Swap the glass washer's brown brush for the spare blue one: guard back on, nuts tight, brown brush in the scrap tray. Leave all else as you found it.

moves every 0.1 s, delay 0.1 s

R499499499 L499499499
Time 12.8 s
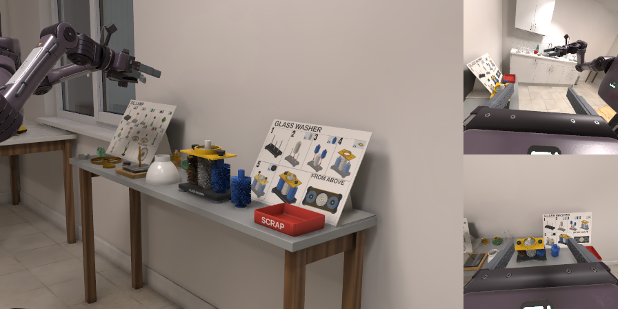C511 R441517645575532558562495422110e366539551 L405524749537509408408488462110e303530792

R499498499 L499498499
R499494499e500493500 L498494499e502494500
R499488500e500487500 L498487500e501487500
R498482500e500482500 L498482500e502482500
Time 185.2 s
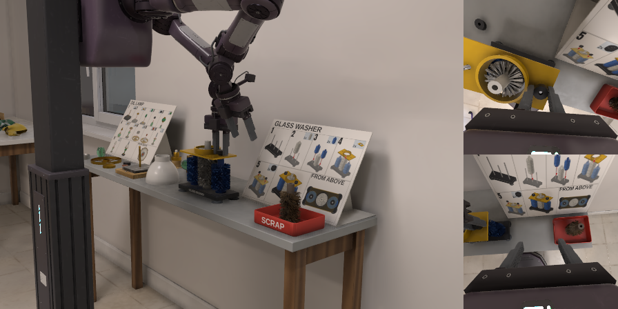C511 R512562636533590527564500423071e518468553 L493585688500600500566500425028e443469720

L499499499500552500500e507490492
L499499499500551500500e502499497
L499499499500551500500e502501498
L499499499500552500500e502500497
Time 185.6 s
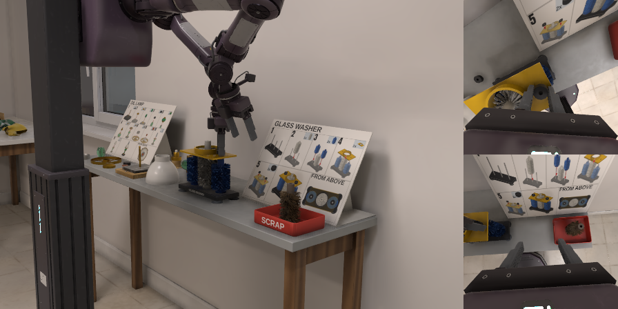C511 R512562636533590527564500423071e518468553 L493585688500600500493500400028e444466718

L499499499500552500500e501501497
L499499499500551500500e501503499
L499499500500551500500e501504500
L499499500500552500500e501503499
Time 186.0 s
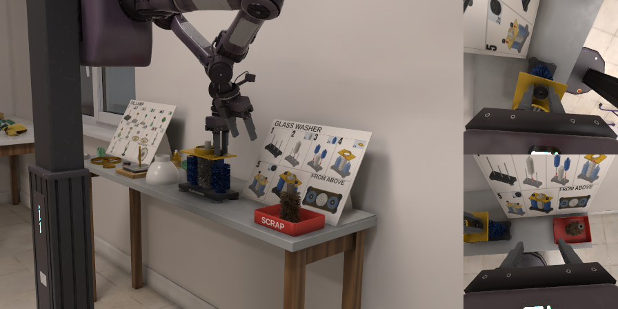C511 R512562636533590527564500423071e518468553 L493585688500600500423500436028e445466718

L499499500500552500500e501501498
L499499500500546500500e502501498
L499499500500527500500
hold
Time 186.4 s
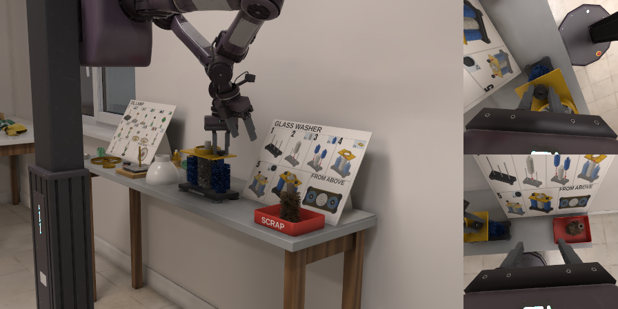C511 R512562636533590527564500423071e518468553 L493585688500600500400500494028e445466718

L499499500500501500500
hold
L499499500500500500510
hold
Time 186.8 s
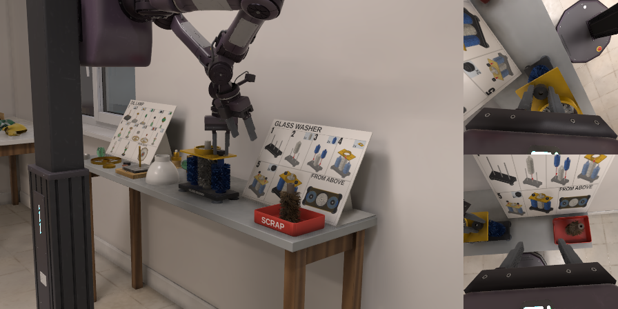C511 R512562636533590527564500423071e518468553 L493585688500600500400500495028e445466718

hold
hold
L499499500
hold
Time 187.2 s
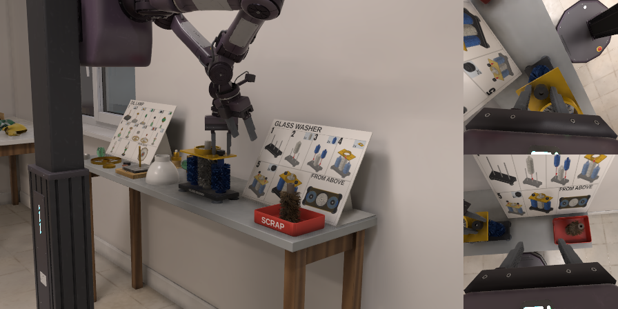C511 R512562636533590527564500423071e518468553 L494585688500600500400500495038e445466717

L498497500500498500500
L498490500500491500500
L498485500500482500500
L498489501500466500500
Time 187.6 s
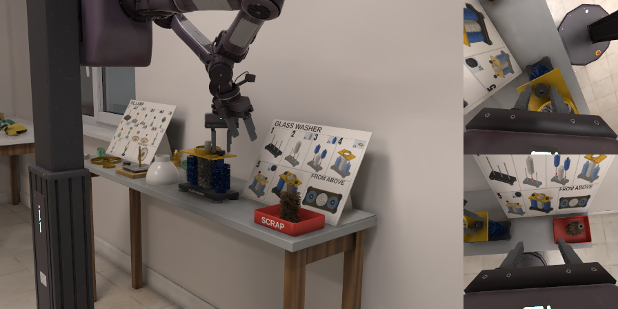C511 R512562636533590527564500423071e518468553 L493581688500600500402500480038e444465719

L498496500500453499500
L498500500500448500500
L499500500500447500500
L499500500500447500500
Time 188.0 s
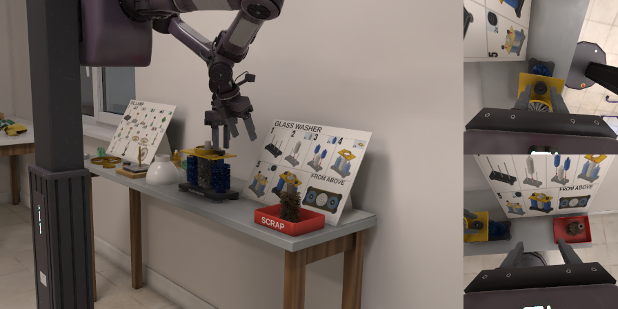C511 R512562636533590527564500423071e518468553 L493580688500600500444500417038e441472723

L498499500500447500500
L498499500500447500500
L498500500500447500500
L498500500500447500500
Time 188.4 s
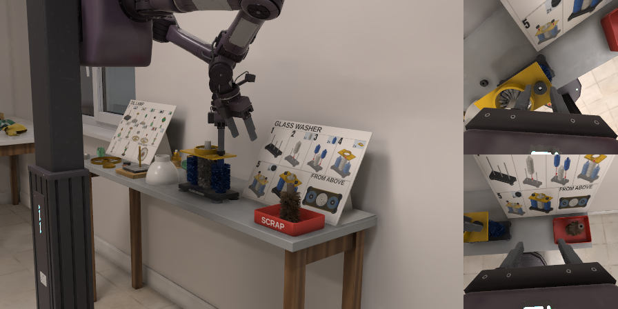C511 R512562636533590527564500423071e518468553 L493580688500600500522500403038e438479725

L499499500501447500500
L499499500501447500500
L498500500500447500500e497511499
L498500500500447500500e498504500
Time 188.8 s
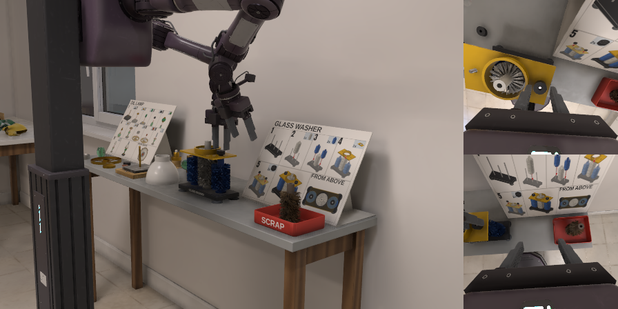C511 R512562636533590527564500423071e518468553 L493580688500600500587500450038e435486725

L499499500500447499500e501500499
L499499500500447500500e501499499
L499499501500447500500e503498498
L498499500500447500500e501501499
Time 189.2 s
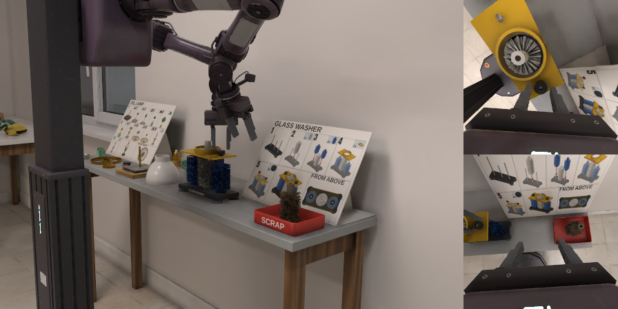C511 R512562636533590527564500423071e518468553 L493580688500600500595500530038e435485725

L498499500500447500500e501500499
L498500500500447500500e501502498
L499501500500451500500e501501498
L498509500500463500500
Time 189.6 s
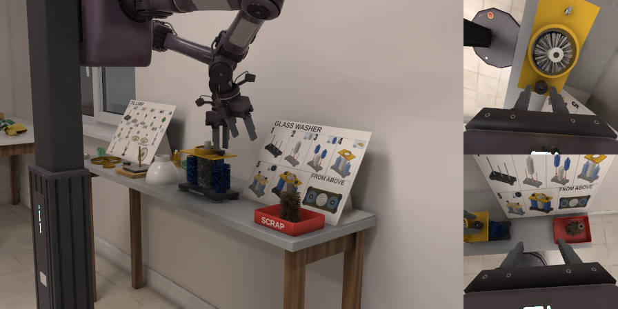C511 R512562636533590527564500423071e518468553 L493581688500600500545500589038e435486725

L499514500500478500500
L498509500500490500500e502504496
hold
hold
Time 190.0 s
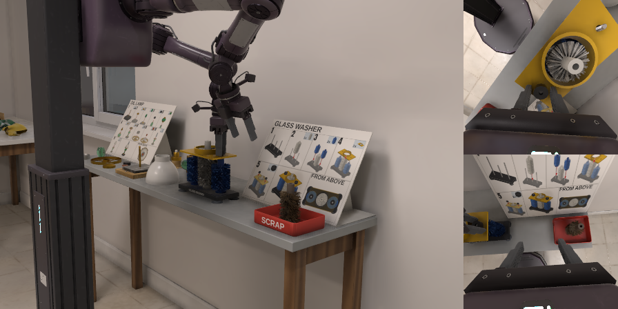C511 R512562636533590527564500423071e518468553 L493585688500600500526500597038e435488724

L498500500500500500480
hold
hold
hold
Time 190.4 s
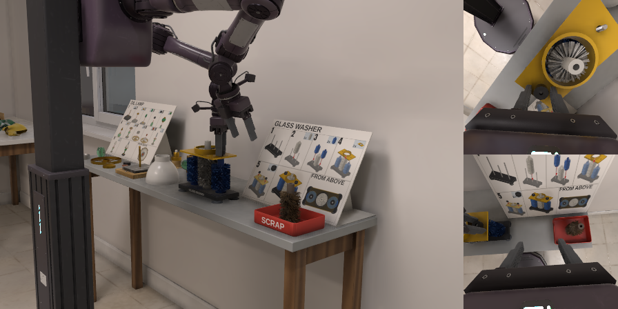C511 R512562636533590527564500423071e518468553 L493585688500600500525500597035e435488724

hold
hold
L499499499500505500500
L499499499500525500500
